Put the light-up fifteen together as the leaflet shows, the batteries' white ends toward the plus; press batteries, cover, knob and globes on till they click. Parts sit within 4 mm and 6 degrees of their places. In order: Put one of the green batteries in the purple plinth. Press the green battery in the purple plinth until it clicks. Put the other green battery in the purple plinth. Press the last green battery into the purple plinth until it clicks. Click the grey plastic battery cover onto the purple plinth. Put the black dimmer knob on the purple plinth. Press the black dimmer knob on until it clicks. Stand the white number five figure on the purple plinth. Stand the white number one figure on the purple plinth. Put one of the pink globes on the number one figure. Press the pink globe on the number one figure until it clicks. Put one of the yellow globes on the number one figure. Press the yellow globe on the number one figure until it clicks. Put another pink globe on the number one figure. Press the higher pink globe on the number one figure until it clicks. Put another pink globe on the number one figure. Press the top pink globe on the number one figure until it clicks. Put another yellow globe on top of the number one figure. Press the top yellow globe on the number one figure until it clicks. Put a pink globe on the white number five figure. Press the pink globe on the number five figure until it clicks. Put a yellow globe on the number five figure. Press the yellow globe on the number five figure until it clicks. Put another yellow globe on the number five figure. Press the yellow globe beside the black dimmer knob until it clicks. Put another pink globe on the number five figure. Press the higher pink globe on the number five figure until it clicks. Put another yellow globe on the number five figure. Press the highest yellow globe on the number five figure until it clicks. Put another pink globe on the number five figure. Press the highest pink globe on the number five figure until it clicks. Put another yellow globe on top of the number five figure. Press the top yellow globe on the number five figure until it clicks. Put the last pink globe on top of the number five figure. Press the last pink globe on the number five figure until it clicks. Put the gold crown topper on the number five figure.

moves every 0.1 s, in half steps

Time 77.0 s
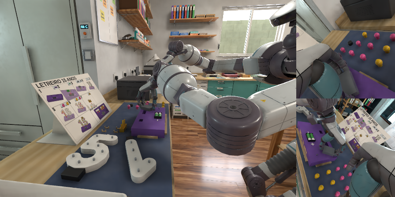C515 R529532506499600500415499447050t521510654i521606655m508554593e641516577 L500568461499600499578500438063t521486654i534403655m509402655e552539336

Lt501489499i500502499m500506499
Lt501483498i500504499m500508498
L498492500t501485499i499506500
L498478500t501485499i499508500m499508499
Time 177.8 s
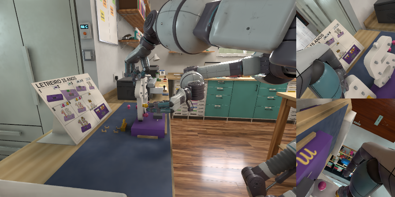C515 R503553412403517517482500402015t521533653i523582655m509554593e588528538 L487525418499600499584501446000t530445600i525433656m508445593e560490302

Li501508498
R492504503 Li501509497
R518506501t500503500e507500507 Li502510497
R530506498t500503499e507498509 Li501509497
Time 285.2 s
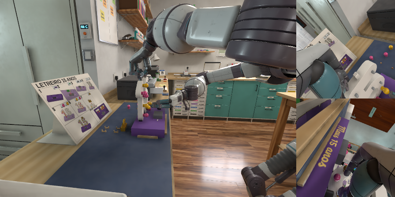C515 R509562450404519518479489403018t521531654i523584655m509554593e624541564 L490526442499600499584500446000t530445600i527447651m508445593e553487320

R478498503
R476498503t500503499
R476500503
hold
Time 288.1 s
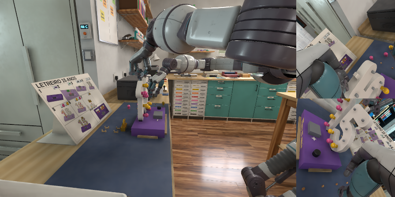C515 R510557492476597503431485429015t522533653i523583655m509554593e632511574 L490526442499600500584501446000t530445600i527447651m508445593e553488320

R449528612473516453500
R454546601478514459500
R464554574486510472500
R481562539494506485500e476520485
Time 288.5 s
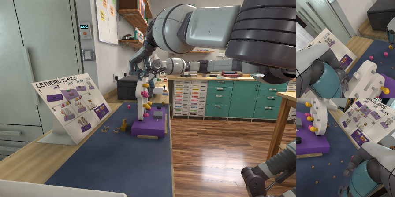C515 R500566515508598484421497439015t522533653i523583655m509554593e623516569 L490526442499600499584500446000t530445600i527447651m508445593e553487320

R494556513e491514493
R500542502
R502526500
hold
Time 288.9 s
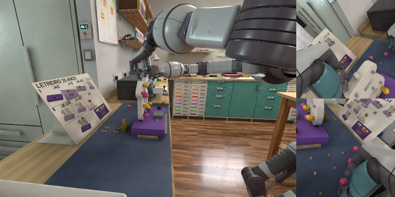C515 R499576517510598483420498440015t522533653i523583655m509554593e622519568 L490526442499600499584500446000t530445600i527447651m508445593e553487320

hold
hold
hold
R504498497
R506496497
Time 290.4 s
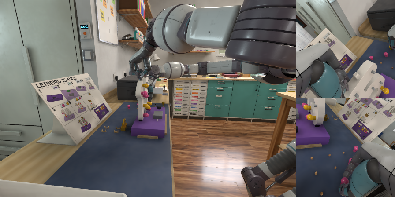C515 R500576516510598484420498440006t521539654i523578655m509554593e623519568 L490526442499600499584500446000t530445600i527447651m508445593e553487320

Rt500502499i500498499
Rt501508498i501493498m500500497
Rt502513496i502488496m500499496
Rt502515495i502486496
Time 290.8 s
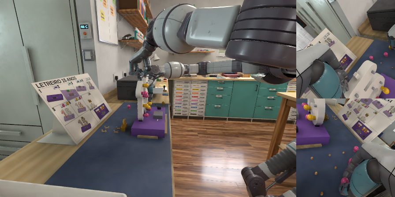C515 R500576516510598484420498440004t521541653i524577654m509554591e623519568 L490526442499600499584500446000t530445600i527447651m508445593e553487320

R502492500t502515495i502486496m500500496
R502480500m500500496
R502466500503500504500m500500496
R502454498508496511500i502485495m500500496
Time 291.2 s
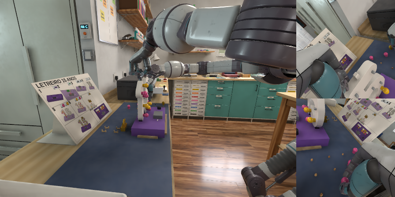C515 R500572517509598484420498440003t521542652i523577655m509554586e623518569 L490526442499600499584500446000t530445600i527447651m508445593e553487320

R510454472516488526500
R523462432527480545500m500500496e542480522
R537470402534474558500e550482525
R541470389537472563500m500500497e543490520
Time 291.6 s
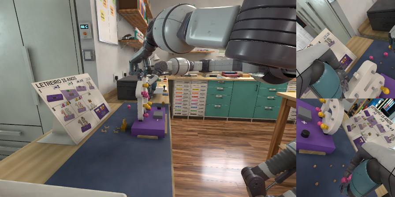C515 R501565508487599499428490431003t521542653i524577655m509554582e630514573 L490526442499600499584500446000t530445600i527447651m508445593e553487320

R541474389535472562500e530502512
R537476394533472560500t500505499i500496499m500501498e517512506
R534480400532472558500t499490503i498510503m500500505
R535480402534472558500t499494503i499507503m500500513
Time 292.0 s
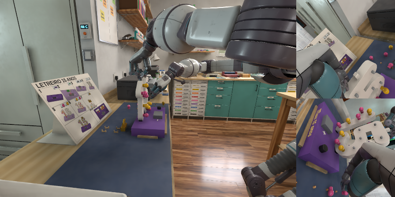C515 R508558483439577518454484413000t522550651i525568652m509554580e634516574 L490526442499600500584500446000t530445600i527447651m508445593e553488320

R535480404534474558500t499497503i499504503
R535480402535472560500t500502501
R529482405535472560500t500505500i500496500
R513488438527480547500t500506500i501494500
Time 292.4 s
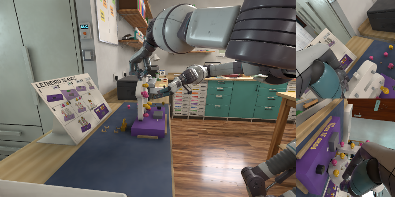C515 R514553462410540518478493403000t521547653i524572655m509554593e632527571 L490526442499600499584500446000t530445600i527447651m508445593e553487320

R501496476514490524500i501494500
Ri501494500
Rt501505498i501494498
R502498500t501509497i502490497m500500497 L502498500
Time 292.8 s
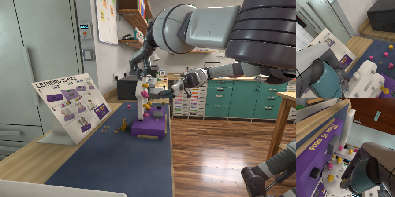C515 R513552459406529516482497402000t521550654i525567656m509554593e632531570 L490526442499600499584500446000t530445600i527447651m508445593e553487320

Rt501512496i502488496m500499496
Rt502517494i503483494
Rt501516494i502484494m500500496
Rt501513495i502487495m500500496
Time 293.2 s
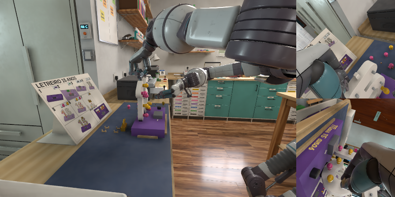C515 R514551459406529516482497402000t521552653i526566655m509554588e632531570 L490526442499600499584500446000t530445600i527448650m508445593e553488321

Rt501512495i502488495m500500496
Rt501509496i502491497m500499498
Rt501497498i500502499m500500503
Rt500484500i499515501m500501507
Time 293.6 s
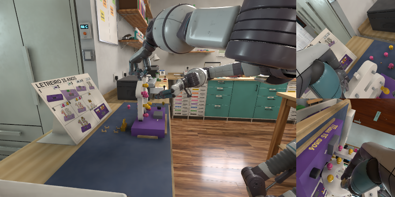C515 R513551459406529516482497402000t521551652i526566655m509553585e632531570 L490526442499600499584500446000t530445600i527448650m508445593e553488321

Rt500480500i498520501m500501508
Ri497516501
Rt500492501
Ri499501499
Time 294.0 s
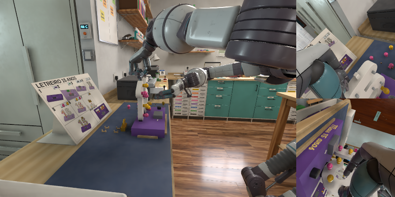C515 R513551459406529516482497402017t521532652i523584656m509554593e632531570 L490526442499600499584500446000t530446600i527448650m508445593e553488321

Ri500499499
Rt500501500
Ri499500500
Rt500501500
Rt500501500
hold
R506502511495504493500i500501500
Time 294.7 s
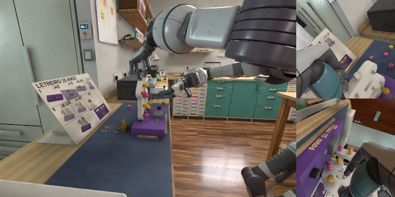C515 R514552459406530516482497402016t521533653i523584655m509554593e632531570 L489526442499600499584500446000t530446600i527448650m508445593e553488321

R514506530487510480500
R518510556479516463500
R515516579468524446500
R505520590463528437500
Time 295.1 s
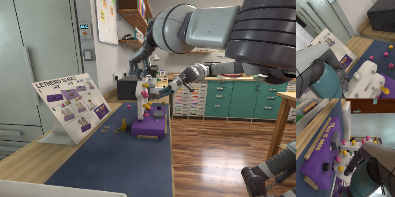C515 R517556473422560520466486407016t521533653i523585655m509554593e638524574 L490526442499600499584500446000t530446600i527448650m508445593e553488321

R489520590462528435500
R472516585463528437500
R452514577463528437500
R433512572465528438500e447482481
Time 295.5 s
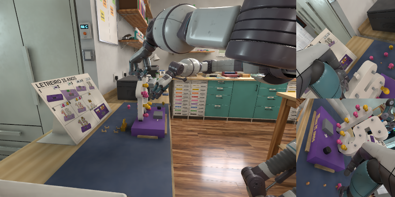C515 R513561488456589512444483419016t521533653i523585655m509554593e638516575 L490526442499600499584501446000t530446600i527448650m508445593e553488321

R414510567465526440500e423490469
R399508561466526442500e401500453
R394512549471522450500e393508442
R393516543476518459500e390510433
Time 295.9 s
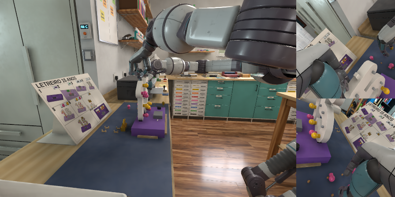C515 R492564501500599489424493435016t521533653i523585655m509554593e618515566 L489526442499600499584500446000t530446600i527448650m508445593e553487321

R414532532484514472500 Li501508496
R450552517492510485500
R481558507499506494500 Li501507496
R496546503502502500500 Li498511495
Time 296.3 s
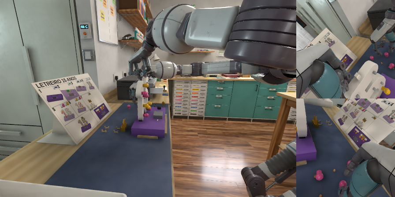C515 R482574505511598482420499440016t521533653i523585655m509554593e605520557 L489526442499600499584500446000t530446600i531449650m508445593e553487321

R502526502 Li497507496
R502510500
Li501511494
Li501508496
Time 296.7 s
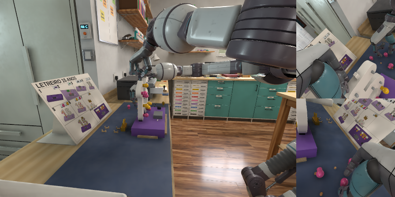C515 R483576505511598483420498440016t521533653i523585655m509554593e605522556 L490525442499600499584501446000t529448601i527445652m508445593e553487320

Lt500498499i501507496
hold
Rt500501500i500498500 Lt500498499i500505497
Rt500504500i500495500 Li500504498
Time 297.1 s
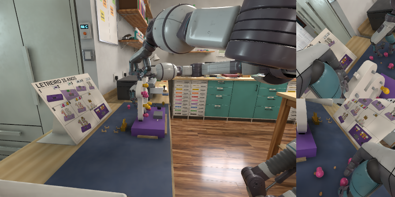C515 R482577505511598483420498440016t521533653i523585655m509554593e605522556 L490526442499600499584500446000t529446600i527447650m508445593e553488320

hold
Rt500504500i501495500 Li501505498
Rt500504500i501495500 Li501506497
Ri501495500 Li501507497
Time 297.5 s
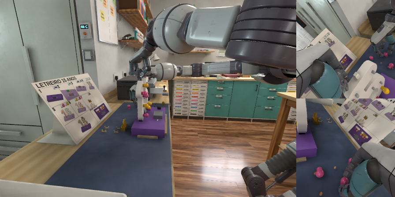C515 R482576505511598483420498440008t521538653i523579655m509554593e605522556 L490526442499600499584500446000t529445600i527447651m508445593e553487320

Rt500504500i500495500
Rt500502499i500497499m500500499 Li501507497
Rt501507498i501492497m500500497
Rt501513496i502487495m500499496 Li501508496
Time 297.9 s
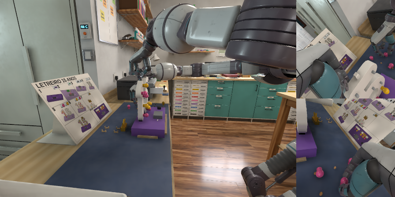C515 R483576505511598483420498440006t521539653i524576655m509554592e605522556 L490525442499600499584500446000t529445600i527447651m508445593e553487320

R502498500t501515496i502485495m500499496
R502486500m500500496
R504472497m500500496
R520454485503496508500t502514496m500500496e517474518
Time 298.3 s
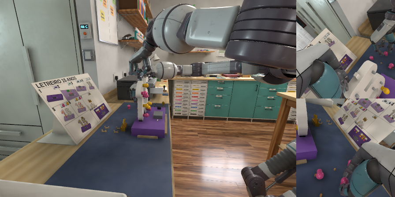C515 R483573504510598484420498440005t521540653i524575654m509554587e606521557 L489526442499600499584500446000t529445600i527448650m508445593e553487320

R542446468510492517500m500500496
R565452448518488530500
R581468432524482543500m500500496
R584476425530476552500
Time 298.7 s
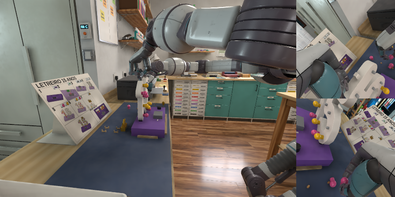C515 R496564493485599499429489431005t521540653i524575654m509554582e618515566 L490526442499600500584500446000t529445600i527448650m508445593e553488320

R580478422534472558500m500500497e566490537
R572482423535472560500m500501498e554498527
R564482426535472560500e543508520
R557482429535472560500
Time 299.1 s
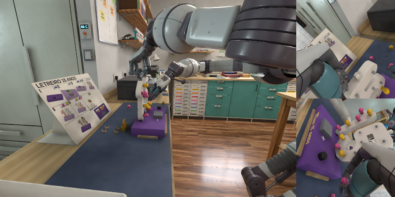C515 R507559480448584516448483416005t521540653i524575654m509555580e630515572 L490525442499600500584501446000t529445600i527448650m508445593e553487320

R550484428535472560500m500501499
R545482429535472562500
R542482427537470561500
R521484436535472560500 Li502508496
